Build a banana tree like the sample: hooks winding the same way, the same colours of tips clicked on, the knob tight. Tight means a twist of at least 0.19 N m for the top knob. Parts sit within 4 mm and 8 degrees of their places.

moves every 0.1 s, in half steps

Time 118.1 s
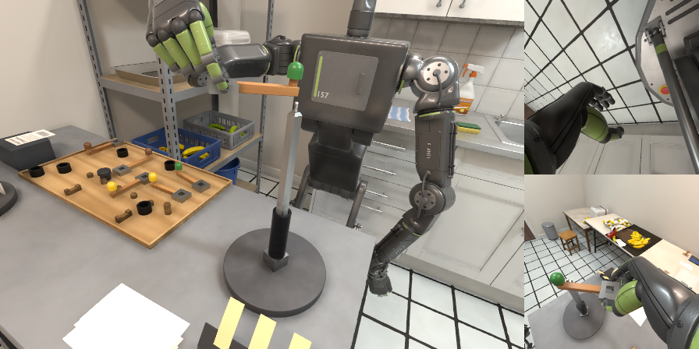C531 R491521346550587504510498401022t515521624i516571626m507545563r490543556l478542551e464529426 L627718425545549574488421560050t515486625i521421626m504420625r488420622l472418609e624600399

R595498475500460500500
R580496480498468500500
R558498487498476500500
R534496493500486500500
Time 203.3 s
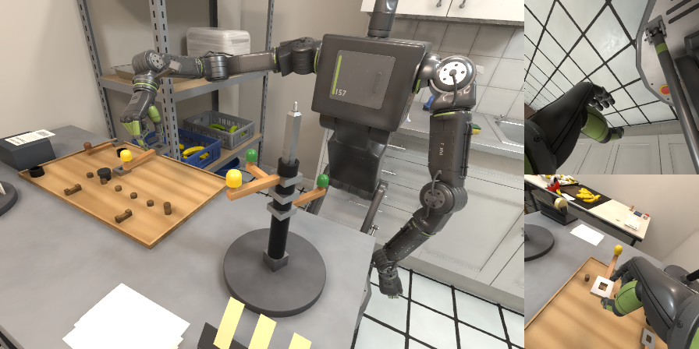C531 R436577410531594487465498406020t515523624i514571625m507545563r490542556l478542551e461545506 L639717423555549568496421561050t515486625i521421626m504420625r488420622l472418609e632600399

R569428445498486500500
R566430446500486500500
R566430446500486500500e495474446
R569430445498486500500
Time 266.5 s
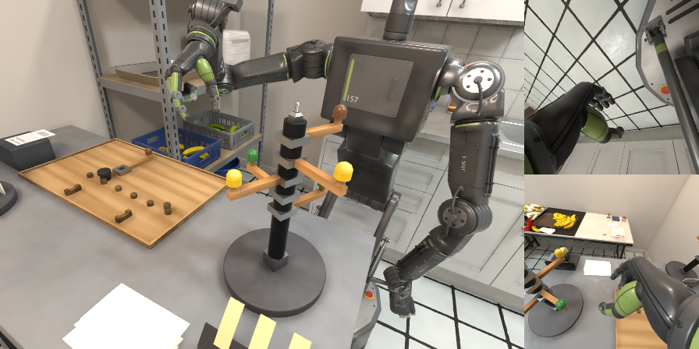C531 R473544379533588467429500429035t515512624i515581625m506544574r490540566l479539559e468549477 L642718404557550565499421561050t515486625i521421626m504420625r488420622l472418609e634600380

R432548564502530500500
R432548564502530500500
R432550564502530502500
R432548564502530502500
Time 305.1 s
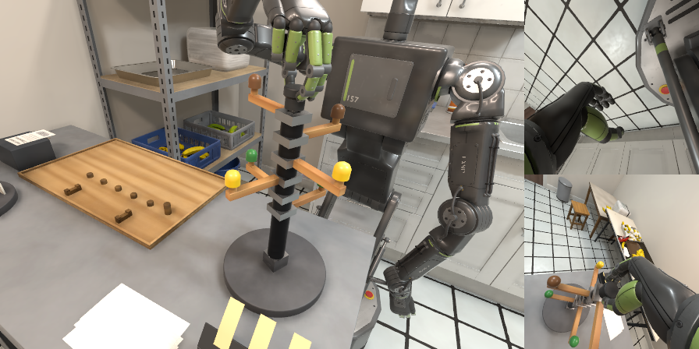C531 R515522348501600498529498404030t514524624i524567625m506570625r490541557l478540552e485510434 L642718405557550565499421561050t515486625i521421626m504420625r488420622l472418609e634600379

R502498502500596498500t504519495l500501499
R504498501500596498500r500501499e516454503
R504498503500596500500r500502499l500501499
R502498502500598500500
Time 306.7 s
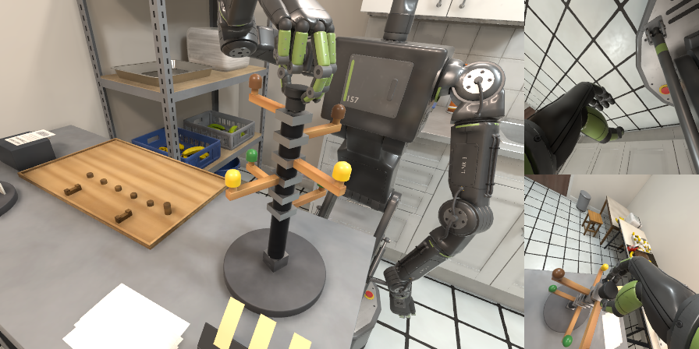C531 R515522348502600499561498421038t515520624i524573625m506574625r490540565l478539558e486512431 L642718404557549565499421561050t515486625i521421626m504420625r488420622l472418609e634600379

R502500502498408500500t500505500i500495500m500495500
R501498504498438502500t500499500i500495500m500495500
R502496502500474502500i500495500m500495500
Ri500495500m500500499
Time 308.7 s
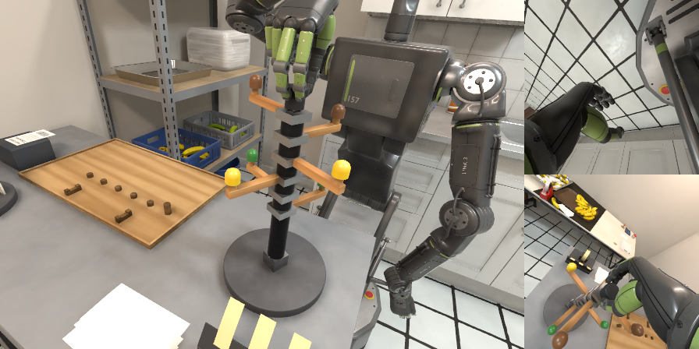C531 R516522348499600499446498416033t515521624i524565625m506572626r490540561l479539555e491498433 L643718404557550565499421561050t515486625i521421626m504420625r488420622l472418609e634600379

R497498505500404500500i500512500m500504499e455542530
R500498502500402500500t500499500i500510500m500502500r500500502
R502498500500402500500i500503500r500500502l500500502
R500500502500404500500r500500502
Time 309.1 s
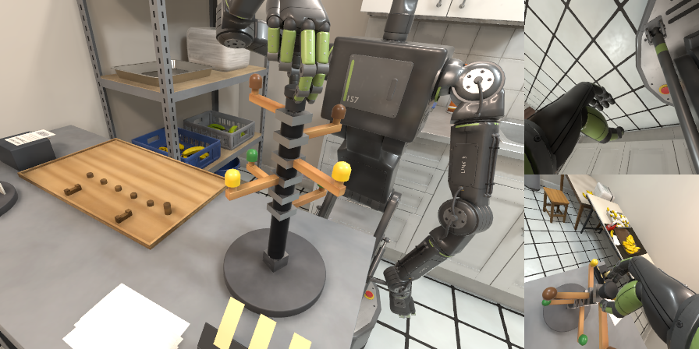C531 R515522348500600499524499403044t515518624i524577625m506576625r490540564l478539557e484507436 L642718404557549565499421561050t515486625i521421626m504420625r488420622l472418609e634600379

R500500502498404500500t500502500m500499500r500500503l501500503
R500500502498404500500t500505500i500496500m500495500
R502500502500404500500
R504500503500428500500t500504500i500496500m500495500
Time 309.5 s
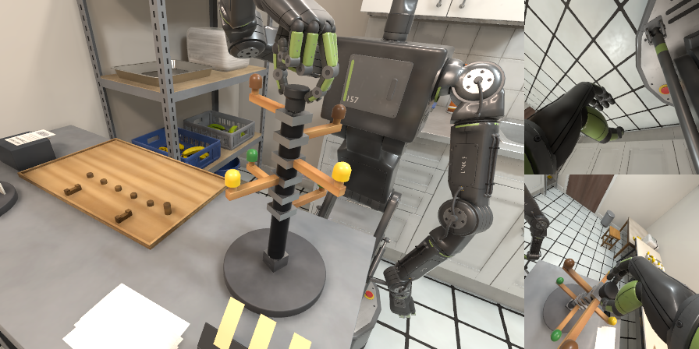C531 R515523348502600499581498441036t516521624i524573625m506572625r490540566l479539559e491511426 L642718404557549565499421561050t515486625i521421626m504420625r488420622l472418609e634600379

R504500503498466500500t499498500i500496500m500495500
Rm500499500
Ri500497501m500501500
Ri500497501
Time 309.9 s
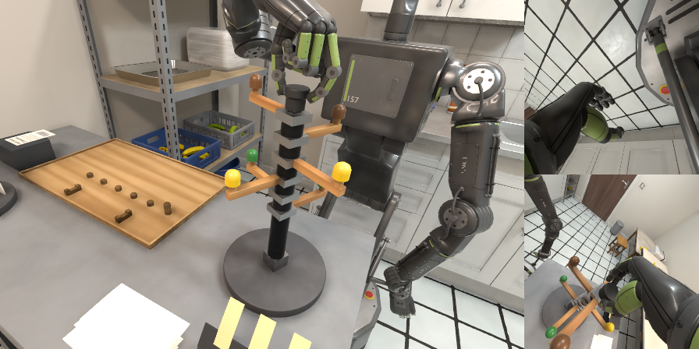C531 R516523348502600499585497448036t515519624i524570626m506571625r490540566l479539560e494511424 L642718404557550565499421561050t515486625i521421626m504420625r488420622l472418609e634600379

Ri500496500m500501500
Ri500494500
Ri500494500
R501496504500508502500t500501500i500499500m500499500
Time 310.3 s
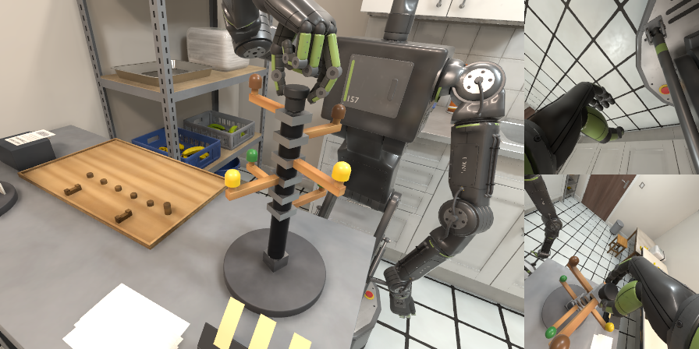C531 R516523348502600499585497448035t515518624i524565626m506571625r490540566l479539560e494510424 L642718404557549565499421561050t515486625i521421626m504420625r488420622l472418609e634600379

R499494504502544502500t501508499i500498499m500497499r500500499l500500499e467500532
R497494504502580502500t501513498i499497498m500495498r500500497l500500497
R497494505498594500500t501513498i499495498m500495498
R501496504498596500500t501511498i499494498m500494498r500500497l501500497
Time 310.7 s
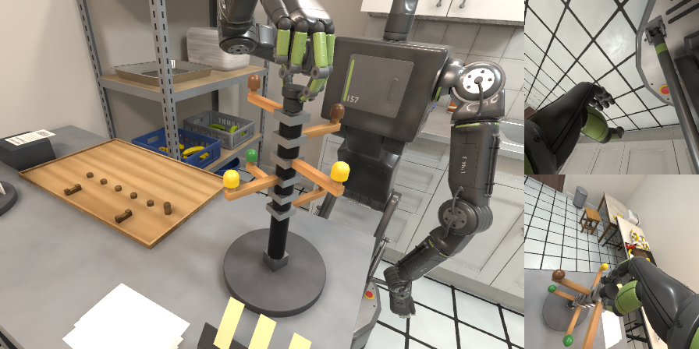C531 R515523348500600499543499410030t514522624i524565625m506570625r491540563l479539557e486510432 L642718404557549565499421561050t515486625i521421626m504420625r488420622l472418609e634600379

R502494502498596498500t502512498i499493498m500493498r500500497
R504494501498596498500t502514497i499492498m500492498l500500498e505456515
R502494502500596498500t503516496m499492497r500500497l500500498
R504496503500598500500i498492498m499491497l500500498
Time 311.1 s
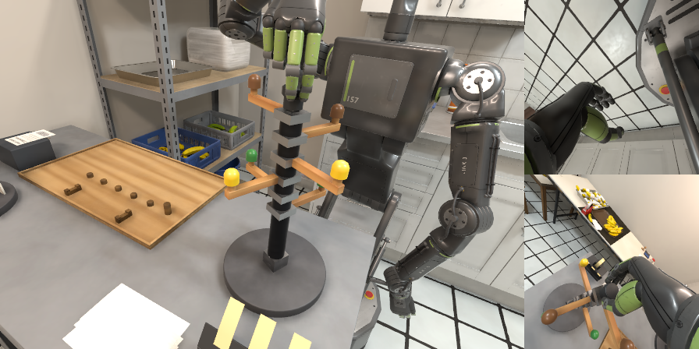C531 R515523348499600499472499404029t515523624i524564625m506569625r491540560l479539554e486502436 L642718404557549565499421561050t515486625i521421626m504420625r488420622l472418609e634600379

R504496503500598500500t503518496i498490497m499489497r500500497l500501498
R502494502500588500500t502512498i499493498m500493498l500500499e554460468
R500494502498554500500t500504499i500498499m500498499r500500501l500500501
R499494504498510500500t500499500i500502500m500502500
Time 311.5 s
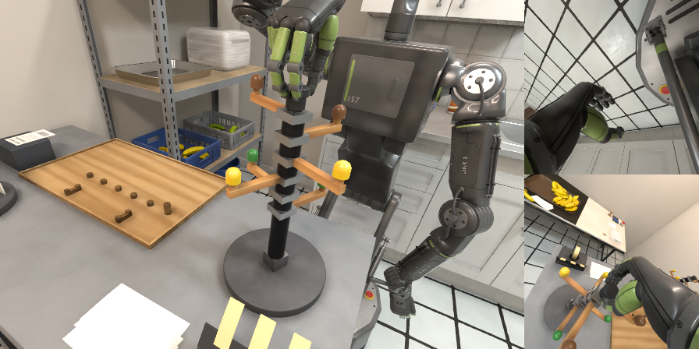C531 R516522348498600499429498429030t515522624i524564625m506570625r491540559l479540553e495494431 L643718404557549565499421561050t515486625i521421626m504420625r488420622l472418609e634600379

R499496506500458500500t500497500i500504500m500504500
R499498506502420500500t500495500i500507500m500505500r500500501
R497500505500406500500t500494500i500510500m501505500r500500502l500500502
R499500504500404500500t500498500i500509500l500499504
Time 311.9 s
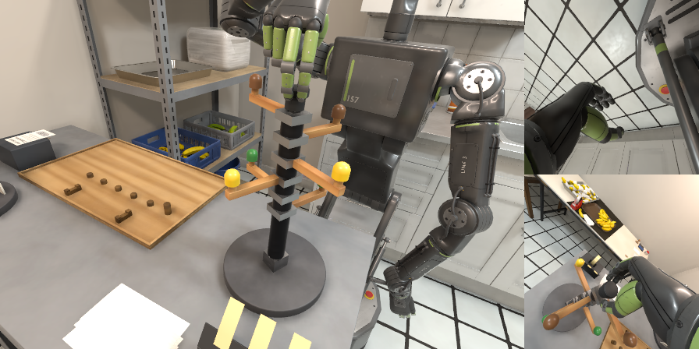C531 R515522348499600499479499402043t515517624i524574625m506575625r491540561l479540555e487501435 L642718405557549565499421561050t515486625i521421626m504420625r488420622l472418609e634600379

R500498502500402500500i500504500r500500502e476542507
R502498502500402500500r500500502
R500498502498404500500l500500502
R500500502500404500500t500505500i500495500m500495500r499501503
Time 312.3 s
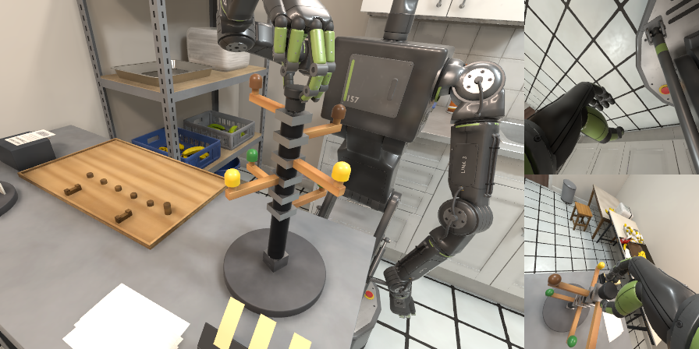C531 R515522348501600499549499413043t515518624i524576625m507576625r491540563l478539559e485509434 L642718404557550565499421561050t515486625i521421626m504420625r488420622l472418609e634600379

R502502502500402500500
R504500503498410500500i500495500m500495500
R502498502498446500500t500499500i500495500m500495500r500500501
R501496504500482502500i500495500m500495500
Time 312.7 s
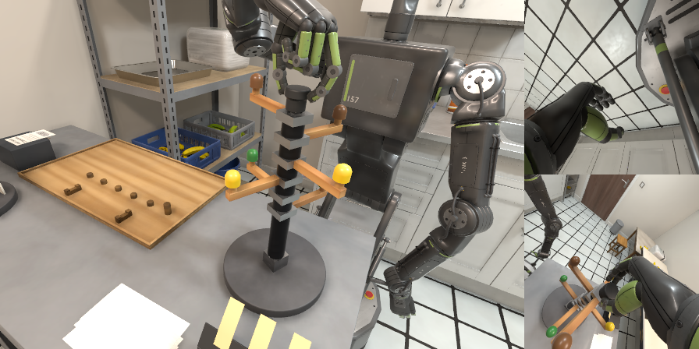C531 R516522348502600499586498448034t515520624i524569625m507570626r490540566l478539559e494510424 L642718404557549565499421561050t515486625i521421626m504420625r488420622l472418609e634600379

R499498506i500495500m500499500
R497500504500510502500i500495500
R498500502500544500500i500495500e465506532
R500498502500576500500i499500500m500499500
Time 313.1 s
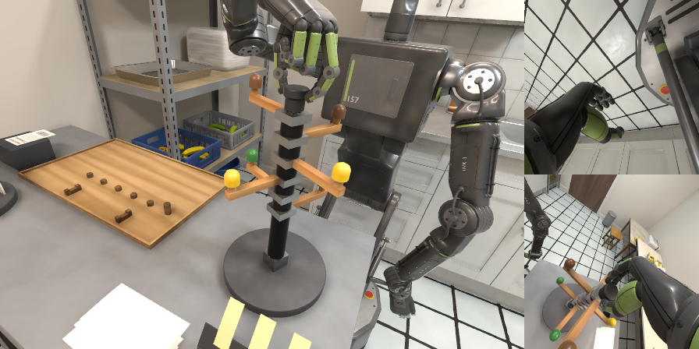C531 R516522348501600500572499431032t515519624i524564625m507569626r490540566l478539559e492510426 L642718404557549565499421561050t515486625i521421626m504420625r488420622l472418609e634600379

R499496506500592500500t501508499i499499499m500496499r500500499
R499496506498594500500t501514498i499496499m499493498r500500497l501501498
R502496502498596500500t501519496i499492497m499490496
R502496500500598498500r500500497l501501497e505454517
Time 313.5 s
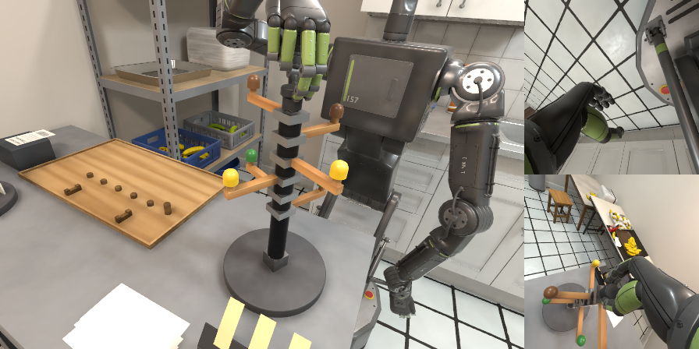C531 R515522348499600499510499401028t515523624i524563625m506569625r490540563l479540558e484507436 L642718404557550565499421561050t515486625i521421626m504420625r488420622l472418609e634600379

R502498500500598498500t502518496i499491498m500488496r500500497
R502496502498598500500l500500498
R504496503498596500500r500500497l500500498
R502496502500590498500t502514497i499494498m499491497
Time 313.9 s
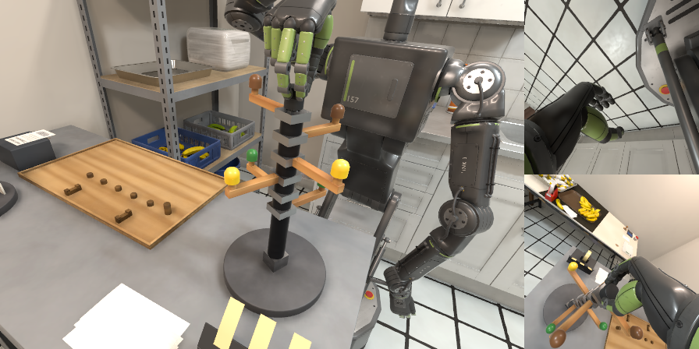C531 R515522348499600499442498419028t514522624i524562625m507568626r490540560l479540555e491497434 L642718404557549565499421561050t515486625i521421626m504420625r488420622l472418609e634600379

R501496504500558500500t501505499i499498499m500497499r500500501l501500500e540474476
R501496504500514500500t500499500i500502500m500501500l500500502
R499496506500462500500t500497500i500504500m500503500
R497498505500424500500t500495500i500505500m500505500l500500501
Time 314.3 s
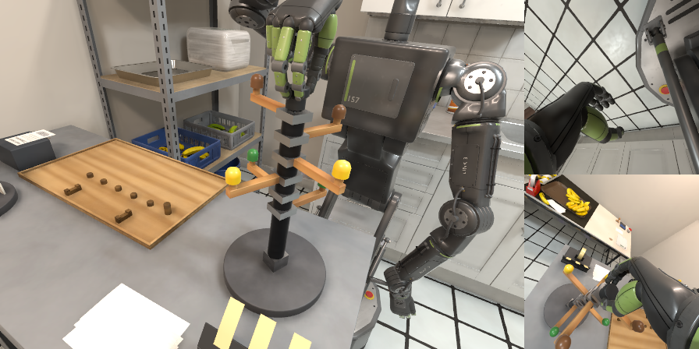C531 R516522348499600499445499417033t515520624i524565625m506571626r490540562l478540556e493495432 L642718404557550565499421561050t515486625i521421626m504420625r488420622l472418609e634600379

R497500505500408500500t500494500i500511500m500507499r500500502l500500501
R499500504500402500500t500498500i500512500m500505500l500500502e461544521
R500498502498402500500m500502500r500500502
R500498500498404500500i500502500r500500502
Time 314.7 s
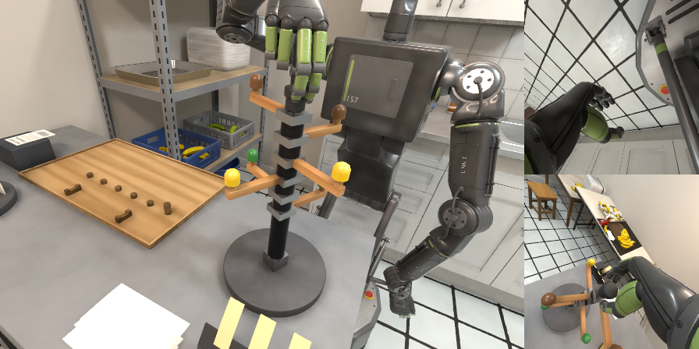C531 R515522348500600499513499401045t515517624i524578625m506576625r490540564l478540558e485504437 L642718404557549565499421561050t515486625i521421626m504420625r488420622l472418609e634600379

R500498502500404500500t500501500r500500502l501500501
R502500502500402500500t500506500i500495500m500495500r500500502l501499502
R502500502500404500500t500505500i500495500
R502500502500410502500t500505500i500495500m500495500
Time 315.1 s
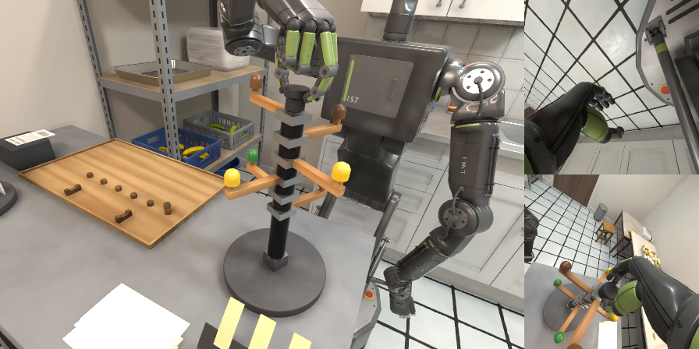C531 R515522348501600500569499428037t515521624i524574625m506572626r490540566l479539560e489510429 L642718404557549565499421561050t515486625i521421626m504420625r488420622l472418609e634600379

R504500503498442502500t500499500i500495500m500495500
R503498505498478500500i500495500m500495500
R499498506i500495500m500499500
Ri500495500
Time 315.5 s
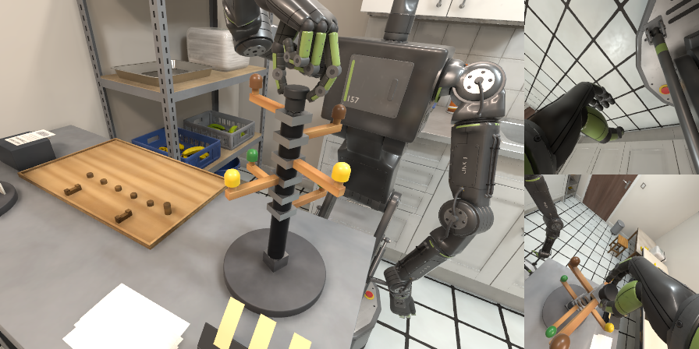C531 R516522348502600499586498448034t515519624i524567625m506568626r490540566l479539560e494510424 L642718404557550565499421561050t515486625i521421626m504420625r488420622l472418609e634600379

Ri500495500
Ri500495500
R498498502500522502500t500503500i499499500m500498499
R496498501500560502500t500509499i499498499m500495499r500500498l500500498e455502542
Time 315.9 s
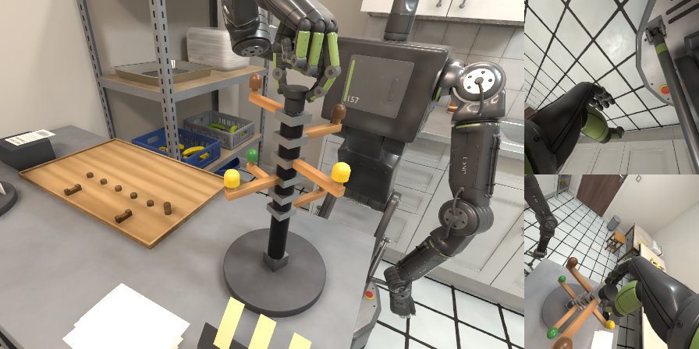C531 R516522348501600499578499438032t515519624i524564626m506569625r490540566l479539560e493510425 L642718404557549565499421561050t515486625i521421626m504420625r488420622l472418609e634600379

R495498503500588500500t501511499i499498499m500495499r500500497
R497496505498596498500i499497499l501500497
R501496504498596498500t502510498i499496499m499494498r500500497
R502496502500598498500t502512497i499495498m499492497r500500497l501501497e495458525
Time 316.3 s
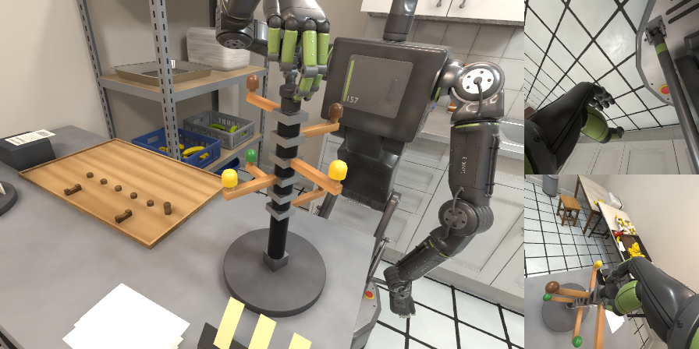C531 R515523348500600499519499402029t515522624i523563625m506569626r490540562l479539557e484507436 L642718404557550565499421561050t515486625i521421626m504420625r488420622l472418609e634600379

R504496501500598498500t502514497i499494498m500491497r500500497
R504496501500596500500t502515497i499493498m500491497r500500497l500500498
R504496503500596500500t502517496i499493498m500490496r500500497l500500498
R502496502500598500500l500500498e555456469
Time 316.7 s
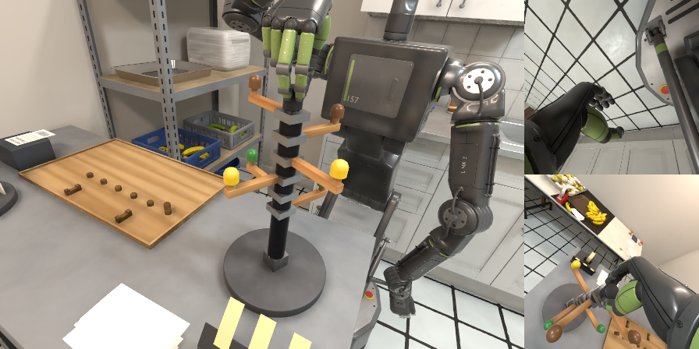C531 R515523348499600499449499414028t515522624i523563625m506568625r491540559l479540554e489497435 L642718404557549565499421561050t515486625i521421626m504420625r488420622l472418609e634600379

R500496502498576500500t501509498i500496499m500495498r500500499l500500499
R501494504498538500500t500499500i500501500m500500501r500500502l500500501
R499494506500488500500t500498500i500502500m500502500r500500502
R497496505500440500500t500496500i499504500m500504500
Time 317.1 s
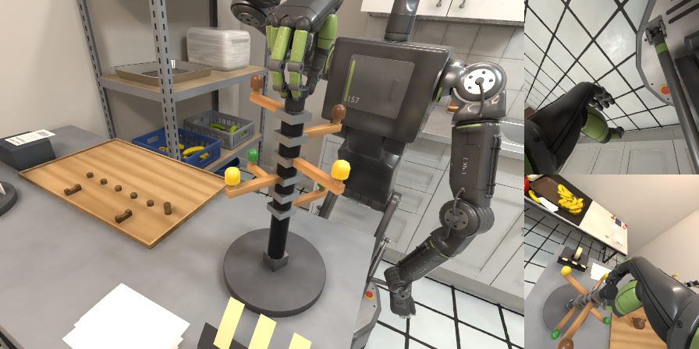C531 R515522348498600499438498422032t515520624i524565625m506570626r491540560l479540554e494494432 L643718404557550565499421561050t515486625i521421626m504420625r488420622l472418609e634600379

R497500505500412500500t500494500i500511500m500507499r500500502l500500502
R499500504500404500500i500512500r500500503l500499503e456542526
R500500502500404500500t500499500i500509500m500503500r499501503l500499504
R500498502500404500500t500502500i500503500r499501503
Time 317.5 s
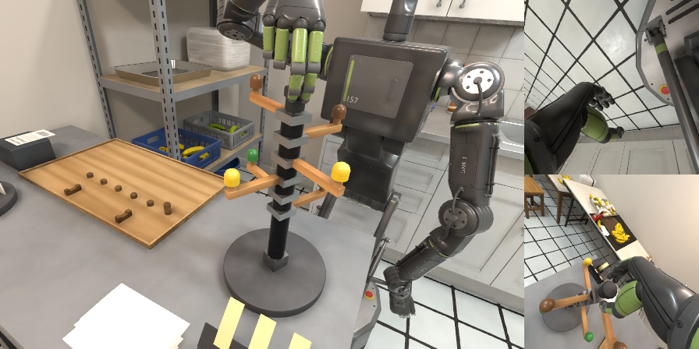C531 R515522348499600499504499400046t515516624i524577625m506576625r490540563l478539558e485502437 L642718404557550565499421561050t515486625i521421626m504420625r488420622l472418609e634600379

R500500502500402500500i500499500r500500502
R502500502500404500500r500500502l501500501
R502500502500404500500t500505500i500496500m500495500r500500502
R502500502498406500500i500496500
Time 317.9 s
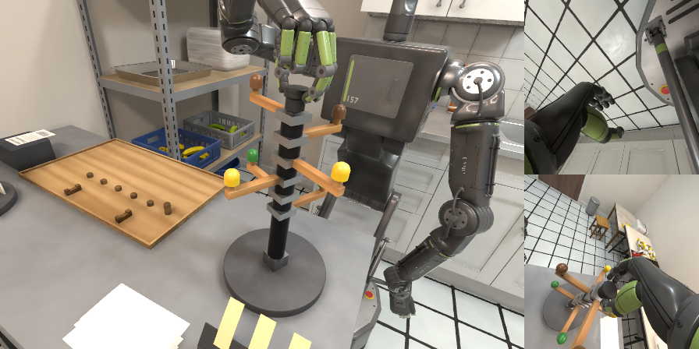C531 R515522348501600499569499427039t515520624i524574625m506574625r490540566l479539559e488510431 L642718404557549565499421561050t515486625i521421626m504420625r488420622l472418609e634600379

R502500502498424500500t500504500i500496500m500495500
R502498502500460500500t500501500i500496500m500495500
R501496504t500499500i500496500m500495500
Ri500496500m500499500
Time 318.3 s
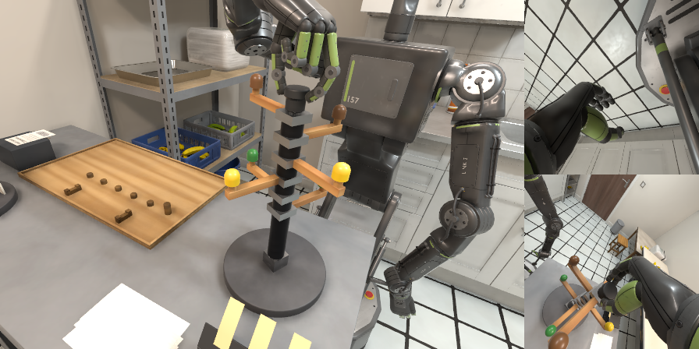C531 R515522348502600499585498448034t515519625i524569625m506568626r490540566l479539559e495509424 L642718404557550565499421561050t515486625i521421626m504420625r488420622l472418609e634600379

R497498504498516502500i500496500e482500517
R497498504500552502500i500496500
R499498504500580500500t500502500i500501500m500498500
R499498504498592500500t500509498i499498499m500495498r500500499
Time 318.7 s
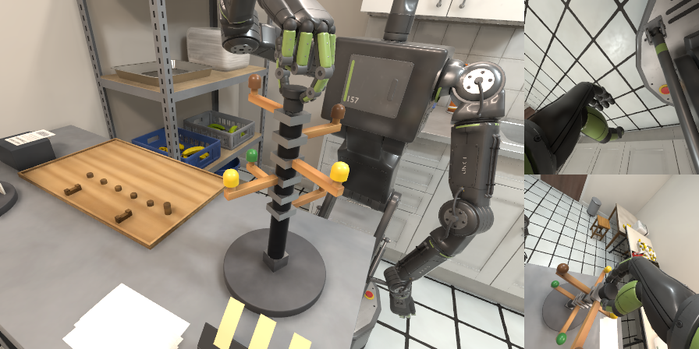C531 R515523348500600499556499417033t515520624i524567625m507569626r490540566l479539559e488510431 L642718404557549565499421561050t515486625i521421626m504420625r488420622l472418609e634600379

R499496504498594500500t501515497i499495498m500492497r500500497l500500498e473474543
R502496502500596498500t502519496i499491498m499490497
R504496503500596498500i499491498m499490497r500500497l501500497
R504496503498598498500t502514497i499493498m499492497r500500497
